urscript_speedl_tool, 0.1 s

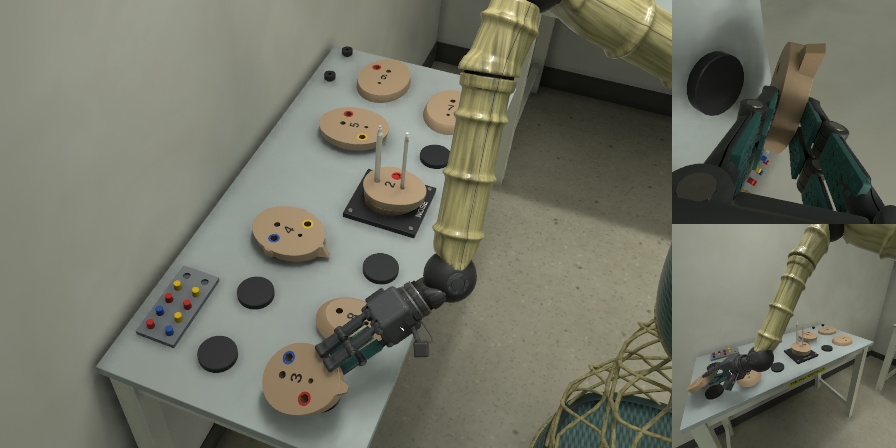R 2 1032 667, -81 41 -42, -36 -91 -19, 23. Base. Camera 1932, 0 73 68, 100 0 0

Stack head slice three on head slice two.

speedl(in_tool([-0.137, 0.049, -0.192, -0.11, -0.01, 0.01]), a=5)
rq_move(255)
set_base([0.000, 0.000, 0.00])
